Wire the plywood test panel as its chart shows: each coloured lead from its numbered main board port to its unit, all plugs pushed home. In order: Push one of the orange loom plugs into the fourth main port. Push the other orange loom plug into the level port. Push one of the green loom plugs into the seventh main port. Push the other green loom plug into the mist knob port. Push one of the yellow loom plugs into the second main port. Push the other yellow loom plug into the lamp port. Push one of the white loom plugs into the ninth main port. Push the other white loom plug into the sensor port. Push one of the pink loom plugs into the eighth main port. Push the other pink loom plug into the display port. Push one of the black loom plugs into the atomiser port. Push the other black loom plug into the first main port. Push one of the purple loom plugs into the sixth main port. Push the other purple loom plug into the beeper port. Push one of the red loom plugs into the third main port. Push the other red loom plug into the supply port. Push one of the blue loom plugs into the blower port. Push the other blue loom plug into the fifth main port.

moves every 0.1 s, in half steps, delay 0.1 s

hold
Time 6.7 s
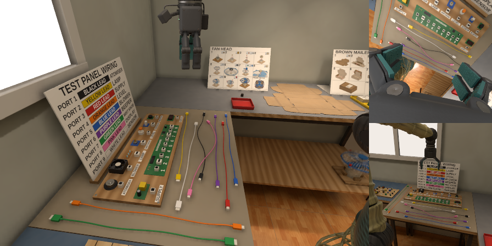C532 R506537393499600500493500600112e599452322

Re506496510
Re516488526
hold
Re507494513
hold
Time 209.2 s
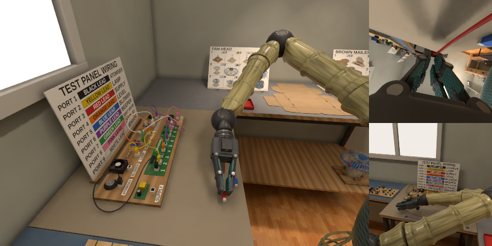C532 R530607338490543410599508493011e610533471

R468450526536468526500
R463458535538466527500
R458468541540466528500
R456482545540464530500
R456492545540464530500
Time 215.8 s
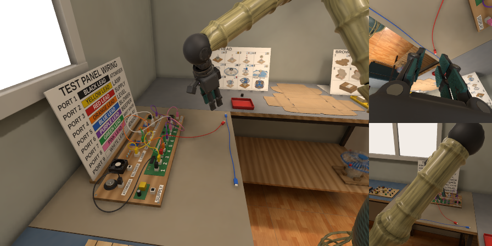C532 R532577417534586539455479587034e614474431

R556500582524472450500e475498482
R554512578524472450500e462486460
R541538560523474453500e433486438
R525562538521476457500e411510446
R510580519518478462500e401536466
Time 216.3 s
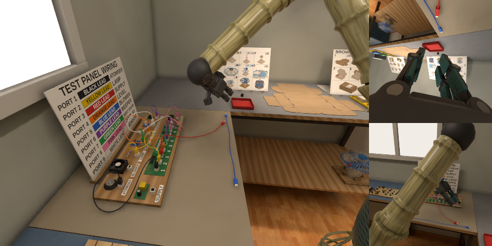C532 R546580438553555565428489568034e605472423

R503586511513482471500e404548476
R503580504507490483500e422546488
R504570502503496495500e445542501
R504556502e464534508
R504544502e476526508
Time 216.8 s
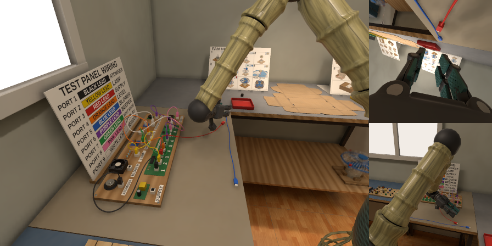C532 R548601441554535576419500558034e583483418

R502526501e486516504
R501510498e496508503
hold
hold
hold
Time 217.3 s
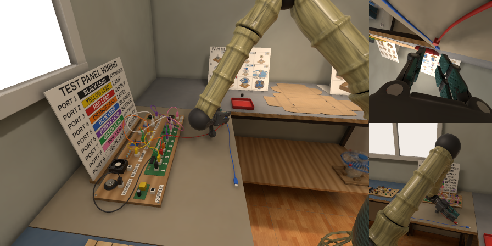C532 R548608442554536576418500558034e580487419

R502516505500500500486
R504530509
R503530508
R502520501
R501512498e492512507
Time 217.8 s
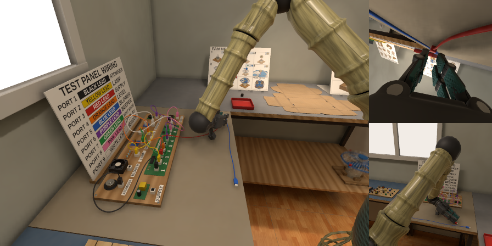C532 R548613443554536576418500558020e577490420

R501508498
hold
hold
R500502500500500500490
R500502500498500499490
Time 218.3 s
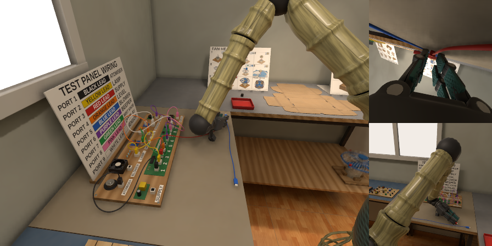C532 R549615443554536576418500558020e576492421

R500502500498500499492
R500502500500500500494
R500502500500500500494
R500502500500500500494
hold
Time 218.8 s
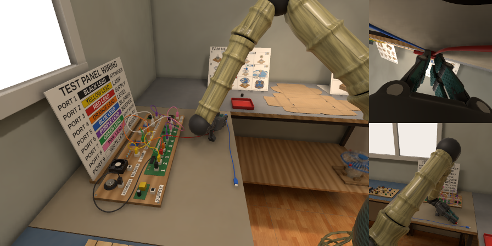C532 R549615443554535576418500558011e576492420

hold
R493484487498502504500
R484464475495506509500
R475444462492510516500e540464501
R467434451489514526500e554460506
R458434435487520534500e554458504
